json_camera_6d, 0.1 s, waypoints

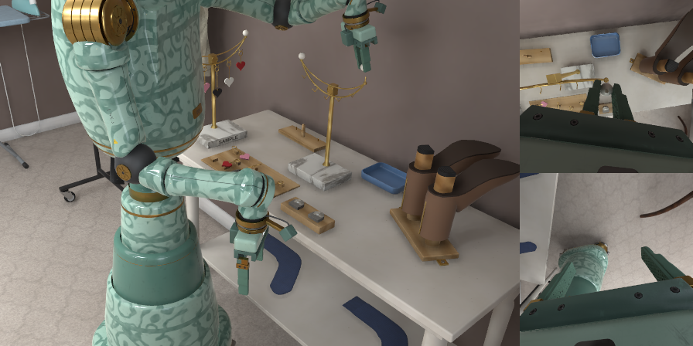R -19 216 1216, -2 87 49, -26 47 -85, 110. L 287 -296 1530, 25 79 55, 33 47 -82, 19. Base. Camera 881, 2 -87 -49
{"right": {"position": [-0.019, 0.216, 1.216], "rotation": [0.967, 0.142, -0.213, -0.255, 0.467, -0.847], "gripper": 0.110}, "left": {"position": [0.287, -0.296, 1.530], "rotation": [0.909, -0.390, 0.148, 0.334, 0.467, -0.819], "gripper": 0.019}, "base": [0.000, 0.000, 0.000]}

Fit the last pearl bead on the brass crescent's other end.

{"right": {"position": [-0.019, 0.215, 1.216], "rotation": [0.967, 0.142, -0.213, -0.256, 0.467, -0.846], "gripper": 0.110}, "left": {"position": [0.286, -0.292, 1.528], "rotation": [0.909, -0.391, 0.148, 0.334, 0.466, -0.819], "gripper": 0.000}, "base": [0.000, 0.000, 0.000]}
